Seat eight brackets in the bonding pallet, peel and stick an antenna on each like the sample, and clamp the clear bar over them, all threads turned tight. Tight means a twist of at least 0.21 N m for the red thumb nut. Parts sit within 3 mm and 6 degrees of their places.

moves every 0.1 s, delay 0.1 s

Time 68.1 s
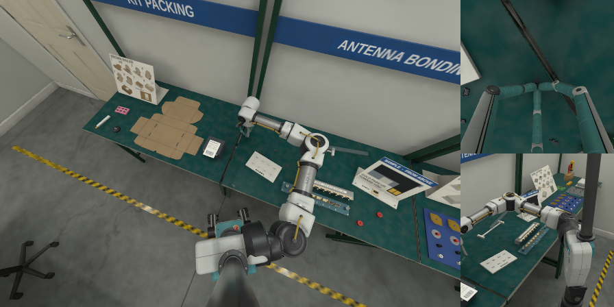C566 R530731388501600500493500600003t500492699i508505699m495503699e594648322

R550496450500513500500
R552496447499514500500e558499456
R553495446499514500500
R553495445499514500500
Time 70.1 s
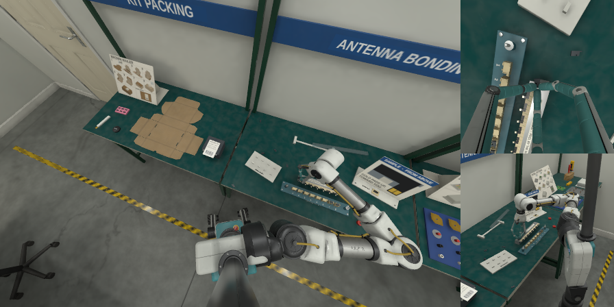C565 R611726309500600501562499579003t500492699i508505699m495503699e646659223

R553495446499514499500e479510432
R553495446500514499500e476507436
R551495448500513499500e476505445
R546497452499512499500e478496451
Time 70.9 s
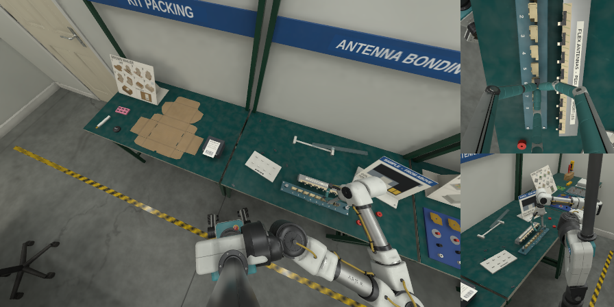C565 R641726281499600500580500560003t500492699i508505699m495503699e633661189

R501502498
hold
hold
hold
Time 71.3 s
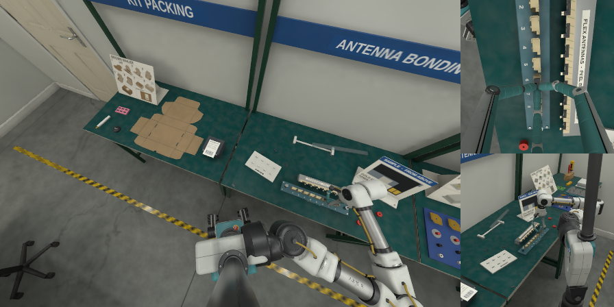C565 R642728279500600500581500559003t500492699i508505699m495503699e633660187

hold
R498499501
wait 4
R500501500500501500500
R500502499
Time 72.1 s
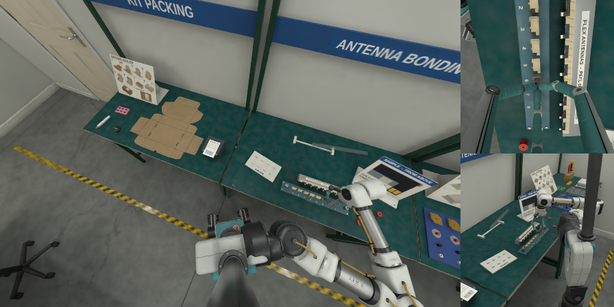C565 R642728280500600500581500559003t500492699i508505699m495503699e633659187

R500504499
R500504499
Rt500500499i499499500m499501500
Rt500497500i502501500m496502500
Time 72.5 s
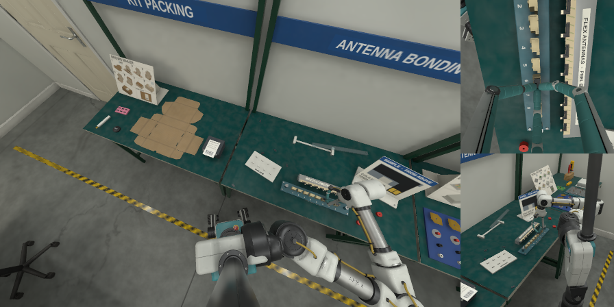C565 R642730279500600500581500558003t500492699i508505699m495503699e633659187

Rt500494501i504502501m494504501
Rt500495501m494503501
Ri503501500
hold
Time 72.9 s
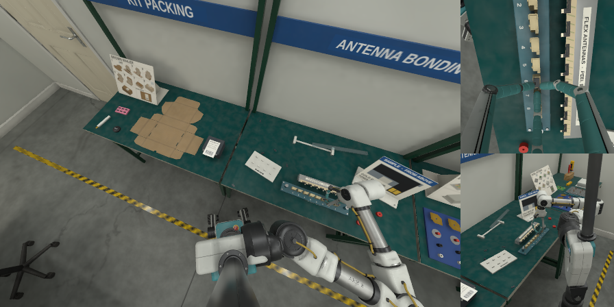C565 R642730279500600500581500558013t500487700i511507700m489506699e633659187

hold
hold
R494491507500497500500
R488484517500494500500
R479484533500488500500e518498533
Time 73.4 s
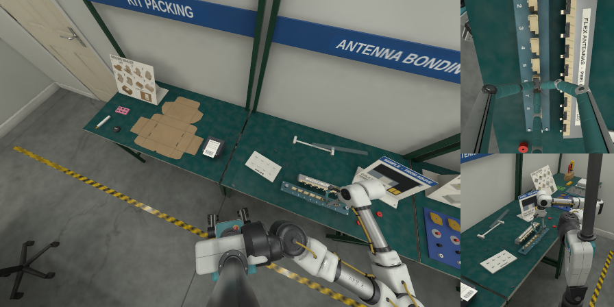C565 R642729280500600500581500559015t500486700i512507699m488507700e633659188

R472490547500484500500e523500546
R467495557501480500500e525499558
R464498562501478500500e525495564
R462498564501477500500e522495570
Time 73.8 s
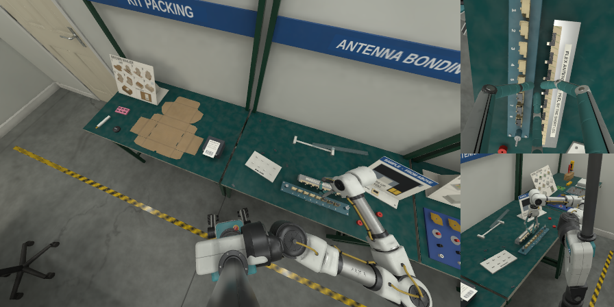C565 R634726294500600500569500572015t500486700i512507699m488507700e639658199

R462498564501477499500e519494571
R462499563501477499500e514494572
R462498564502477499500e509494572
R462498563502477500500
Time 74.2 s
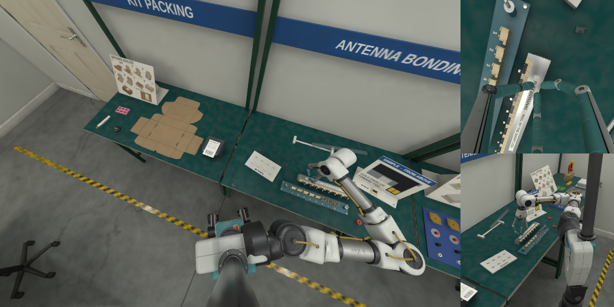C565 R622727315501600501549499587015t500486700i512507699m488507700e645658222

R461498564502477500500
R461498564501477500500
R461498564501477499500
R462498563501477499500
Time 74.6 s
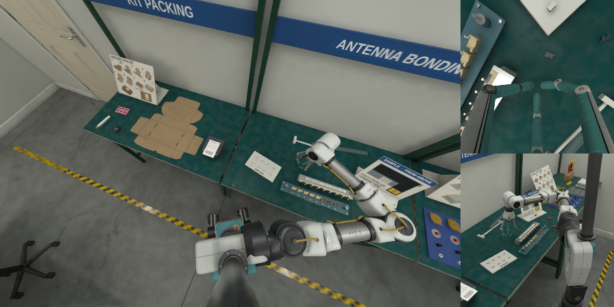C566 R611726335500600502526498596015t500486700i512507699m488507700e646654245

R462498563502477499500
R462498563502477499500
R462498563502477499500
R462498563502478499500
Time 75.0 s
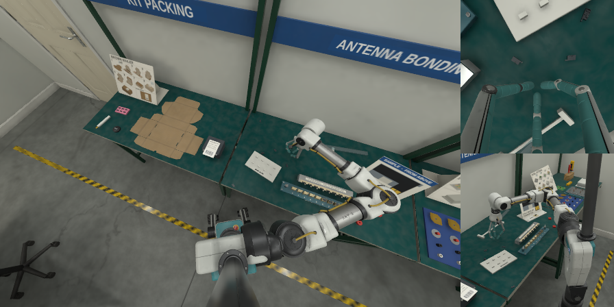C566 R599726355501600503501497600015t500486700i512507699m488507700e641652268

R462498563502478499500e467494563
R462499563502477499500
R462498563501477499500
R462498564502477498500
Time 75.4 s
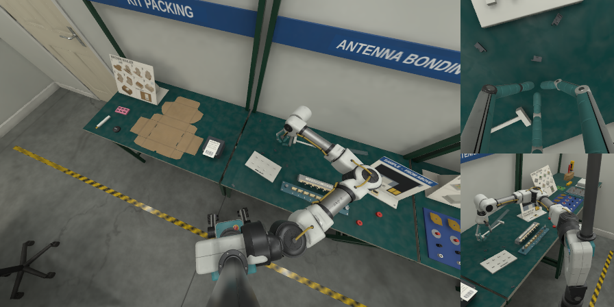C566 R588726375501600504477496597015t500486700i512507699m488507700e632651288

R462498563502477498500
R462498563502477498500e447500554
R462498563502477499500e443499551
R462498563502477498500e436499550
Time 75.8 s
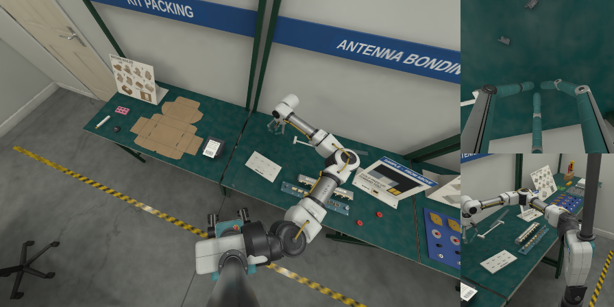C566 R576726395501600505454496589015t500486700i512507699m488507700e617650305

R463498563502477498500e429501548
R463497562502478498500
R465499559502479498500
R471504548501483498500
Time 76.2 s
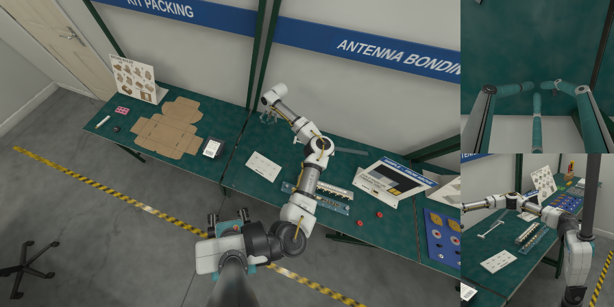C566 R565726415501600506433496575015t500486700i512507699m488507700e596649320

R478509535501487499500
R487508519501492499500
R494505508
hold
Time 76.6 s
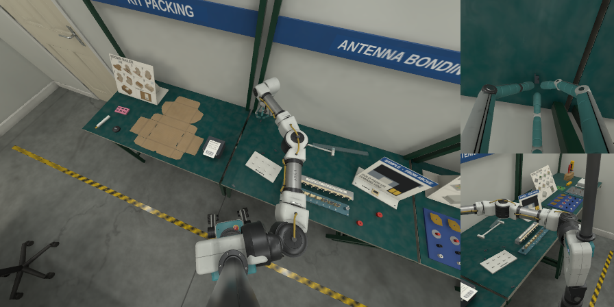C566 R559728426501600506424497564015t500486700i512507699m488507700e573652329

hold
hold
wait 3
R499498496
R499498495
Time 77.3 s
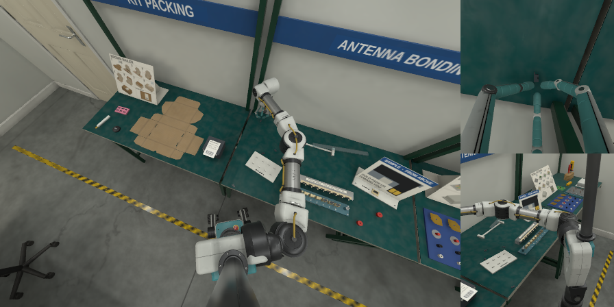C566 R559729427501600507423497564015t500486700i512507699m488507700e571653329

R500498494
hold
hold
R498498497
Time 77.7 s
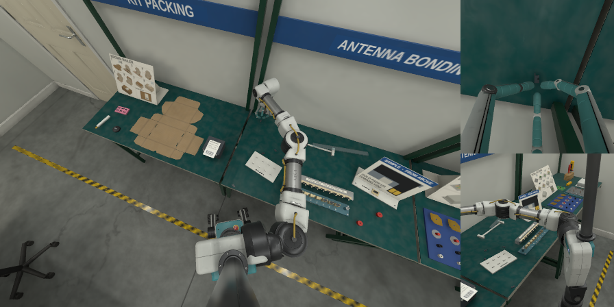C566 R559729426501600507423497564015t500486700i512507699m488507700e573652329

hold
hold
R499507497
R500516497501501500500
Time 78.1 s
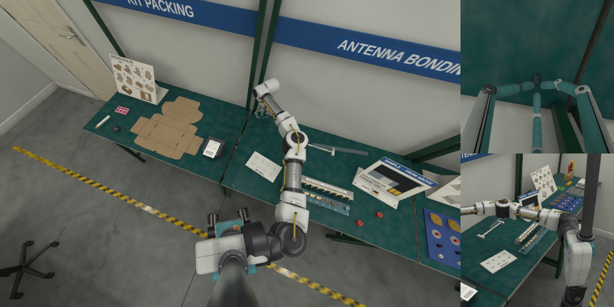C566 R559729426501600507423497564015t500486700i512507699m488507700e573652329

R500522496
R500521497
R500517497
R499512497
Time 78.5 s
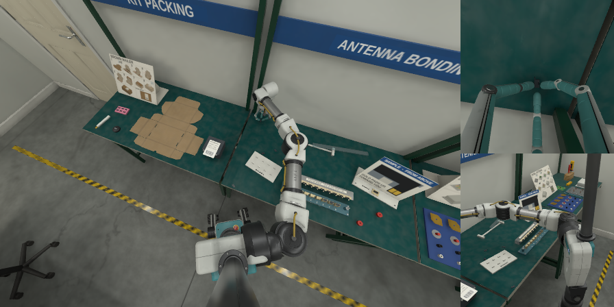C566 R559735426501600507424496565015t500486700i512507699m488507700e574655329

hold
hold
hold
Rt500503500i498499500m503499500
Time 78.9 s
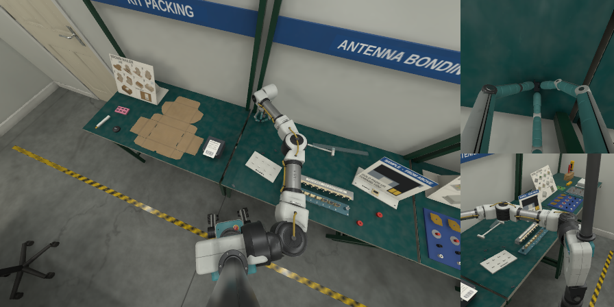C566 R559738426501600507424496565015t500486700i512507699m488507700e574657329

Rt500505500i496498500m505498500
hold
Rt500501500i499499500
Rt500503499i497498499m504497499
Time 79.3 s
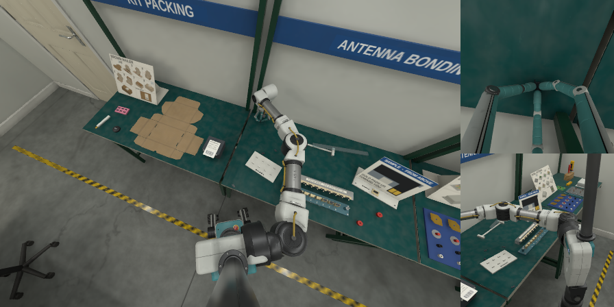C566 R559738426501600508424496565006t500491700i509505699m492505700e574657329

hold
hold
R499497498
R499495498
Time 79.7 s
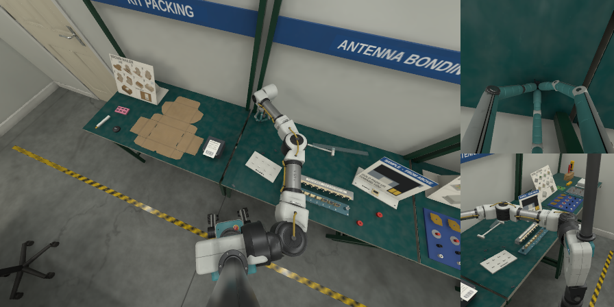C566 R559738426501600508424496565004t500492699i508505699m494504699e574657329

R499492498
R500488498
R500483497
R500480497
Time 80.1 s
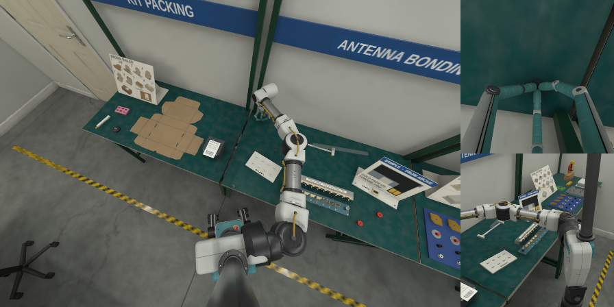C566 R559736426501600508424496565003t500492699i508505699m495503699e574657329

R499483497e495491503
hold
hold
hold
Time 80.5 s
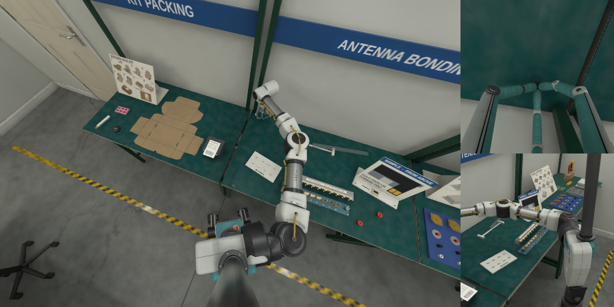C566 R559731426501600507424496565003t500492699i508505699m495503699e575653329

hold
hold
R506497484500496500500
R513497469499492500500
R522495451499487500500
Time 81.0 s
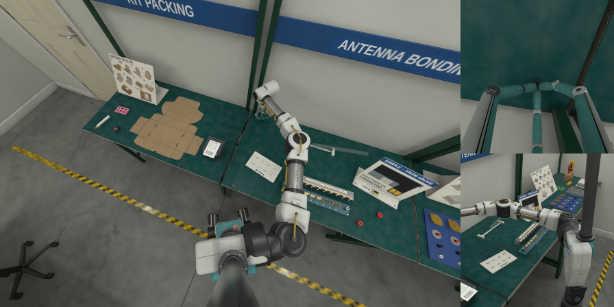C566 R560731424501600507423496563003t500492699i508505699m495503699e577653328

R527495439499483500500
R529495431499481500500e579495457
R530495428499480499500
R530495427498480499500
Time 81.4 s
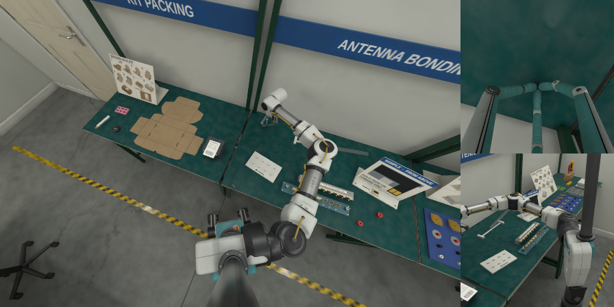C566 R568730406501600507413497549003t500492699i508505699m495503699e601651318

R530495427498479499500
R530495427498479500500
R530495427498479500500e550500443
R531495427498480500500e546500440
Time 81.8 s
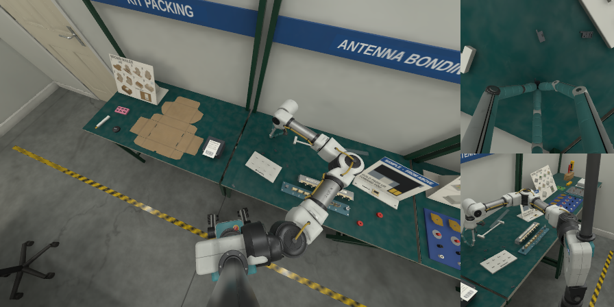C566 R578729384500600507404498528003t500492699i508505699m495503699e621651301

R531495428498480500500e541499439
R531495428498480500500
R531495428498479499500
R531496428498479499500
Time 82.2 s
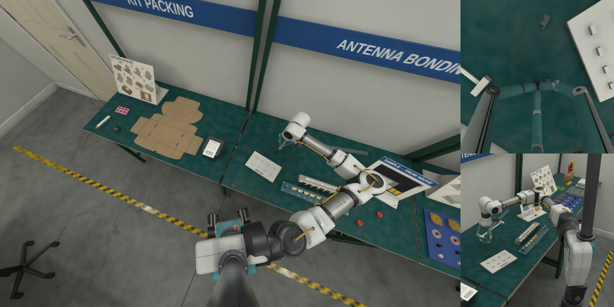C566 R588728363499600505400499507003t500492699i508505699m495503699e635651283

R531495428499479499500
R531495428499480500500
R531495428499480500500
R531495429498480500500e513507422
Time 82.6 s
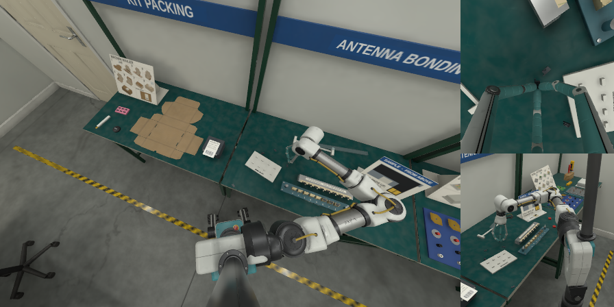C566 R598727341499600505401499484003t500492699i508505699m495503699e644653261

R531495429498479500500e507510421
R531495428498479500500e501511420
R530495428499479500500e495511418
R531496428499479500500e490508415
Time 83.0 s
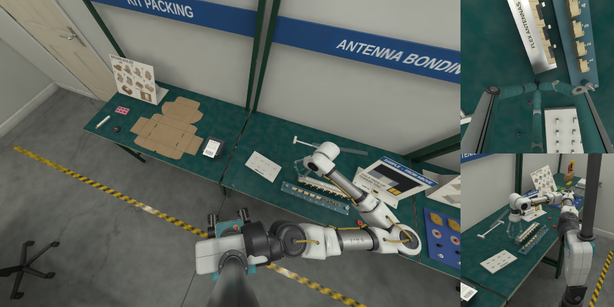C566 R608726319498600503407499463003t500492699i508505699m495503699e647655236

R530496430499480500500e484509419
R527496438499482500500e482507428
R522496446499485500500
R519497457499487500500e483484450
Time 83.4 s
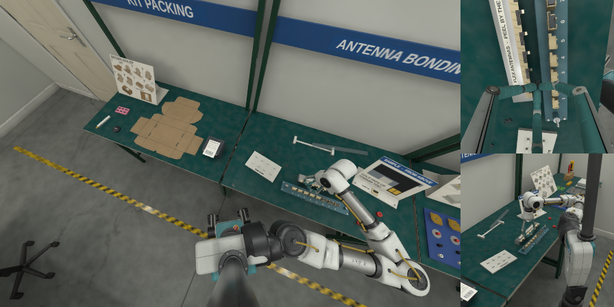C565 R617725298497600502417499444003t500492699i508505699m495503699e643658210

R514501469499491500500e487466465
R509504480e491452480
R505507488499497500500e493440492
R503508492500498500500e491425503
